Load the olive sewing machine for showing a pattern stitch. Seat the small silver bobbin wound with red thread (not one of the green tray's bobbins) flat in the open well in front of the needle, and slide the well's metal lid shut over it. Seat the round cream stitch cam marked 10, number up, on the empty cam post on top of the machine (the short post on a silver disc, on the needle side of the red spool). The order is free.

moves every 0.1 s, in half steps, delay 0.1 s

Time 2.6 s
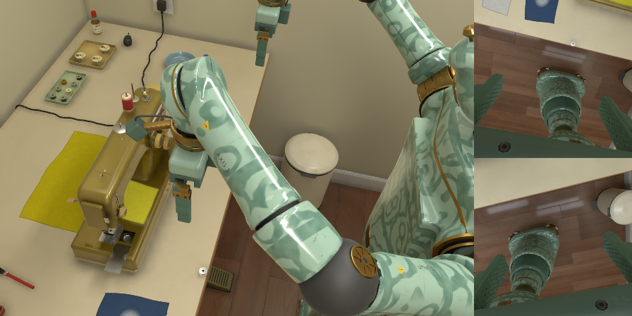C549 R525657473500600500522500598110e589625499 L491650359500600500522500598110e535617306

hold
R500504500 L500504500e494512500
R500516500e503504500 L500516500e490528499
R500530500e503512500 L497532500e490534496
R499542501e502524504 L494546500e494534495
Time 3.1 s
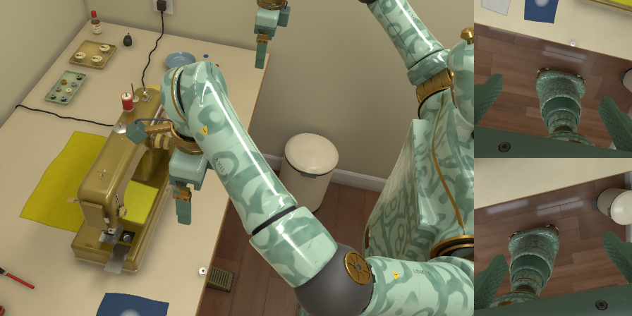C549 R525661472500600500522500598110e589626499 L490654359500600500522500598110e533622305

R499552501e500534506 L489562500500500497500e489544498
R500552500e497538506 L487568502498500496500e483554501
R500546500499500499500e497538506 L486568503500500494500e480556503
R500542500e496538504 L487562502500500494500e480554503
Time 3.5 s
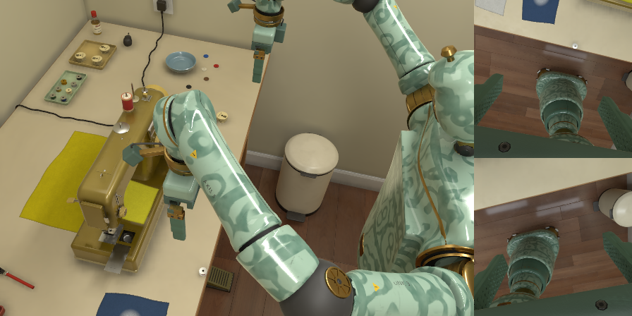C549 R525671473500600500522500598110e589632500 L488666359503600499522500598110e531630305

R501542499e496540507 L487562502498500496500e479556505
R503540500e496538507 L486560503498500496500e479552505
R503534500e497532506 L489552503e482546505
R503534500e497532506 L490552502498500496500e483548503
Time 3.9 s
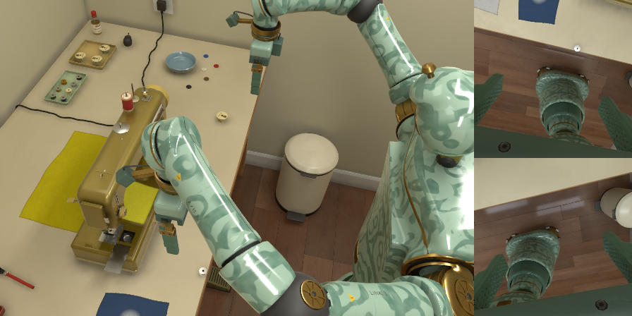C549 R525681473500600500522500598110e588642502 L484681360507600499522500598110e526644306

R501534499e497532506 L490554502498500496500e482548505
R501534499e497532506 L489556503500500494500e482548505
R503530500e500530506 L489552503e483546503
R506522500501500501500e502526504 L490540502500500497500e486540503
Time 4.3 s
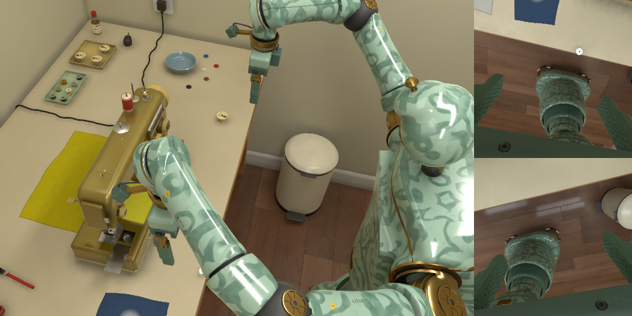C549 R525688473500600500522500598110e588648503 L482692361510599498522500598110e523652307

Re503512500 L497520500e492522503
hold
R504496498 L503496500
hold
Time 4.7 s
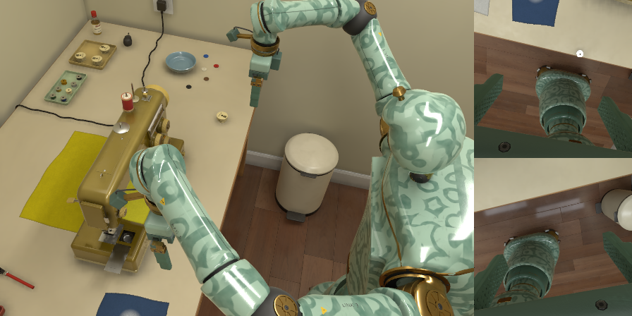C549 R525689473499600500522500598110e589651504 L481696361510599498522500598110e521657307

R500502500 L500502500
L500502500500500500460
L504514504500500506460
L509532508502500513460
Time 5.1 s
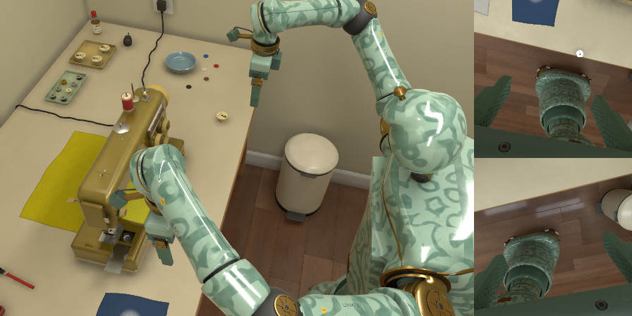C549 R525690473500600500522500598110e588651504 L481696361510599498522500598077e521657307

L515556514503498520470
L519576521505498527500
L522586523508500532500
L523590525508500535500
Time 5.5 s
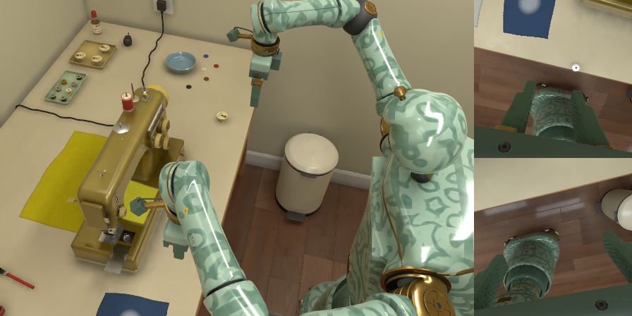C549 R525690473500600500522500598110e588651504 L485712365490599502521501598040e520667298

L523590525507500534500
L524590528507500534500e494562486
L524590528508500535500
L523588525508500535500
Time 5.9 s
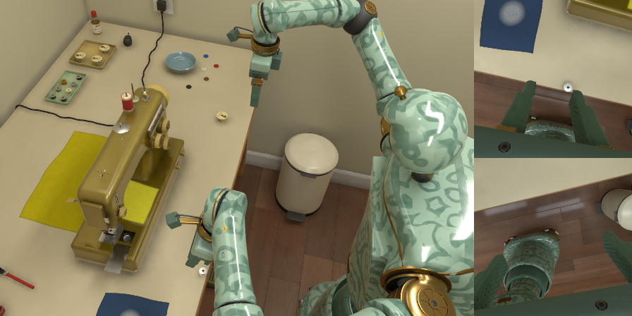C549 R525690473500600500522500598110e588650504 L490732371465593507521501598040e518680295

L523590525507500534500
L525590526507500534500
L523584525508500535500
L522580523507500534500
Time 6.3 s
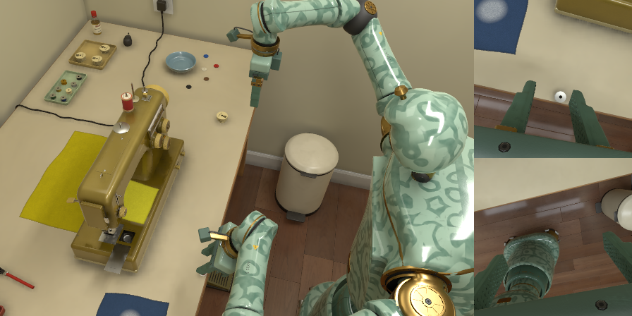C549 R525690473500600500522500598110e588650504 L496752376443581512520500598040e517694299

L520566519504500528500
L515546514503500520500
L509526508503500511500
hold
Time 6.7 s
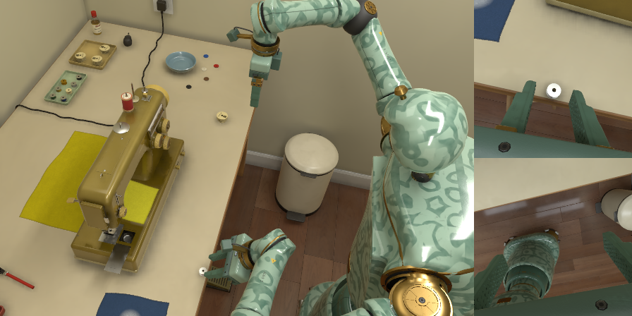C549 R525690473500600500522500598110e588650504 L499763380432572514520500598040e517705304

hold
hold
L489512503
L479524505
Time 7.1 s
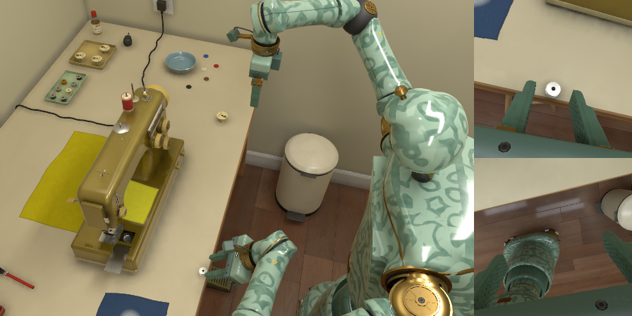C549 R525690473500600500522500598110e588650504 L499763380431571514520500598040e517706304

L476530508
L478528509
L483522506e497504509
L490516502
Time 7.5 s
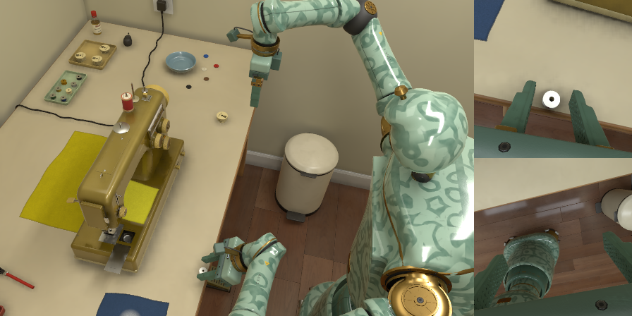C549 R525690473500600500522500598110e588651504 L493770382431571514520500598040e518708306

hold
hold
hold
L500500500499500501460
L500500500
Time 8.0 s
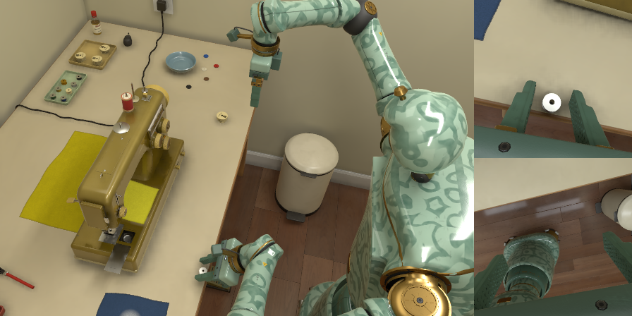C549 R525690473500600500522500598110e588651504 L493771382431571514520500598040e517708307

hold
hold
hold
hold
L499480501
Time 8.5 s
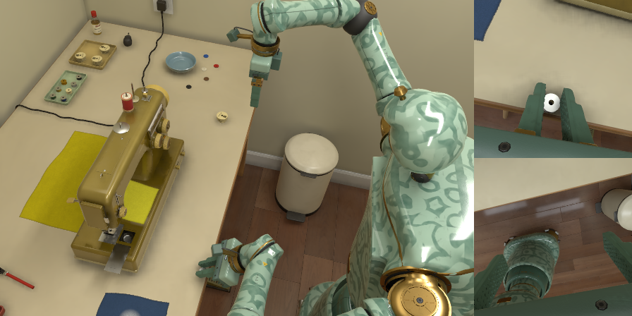C549 R525690473500600500522500598110e588651504 L493771382431571514520501598019e517709307

L494462503
L478444506
L458434513e490452502
L444430519e489448506
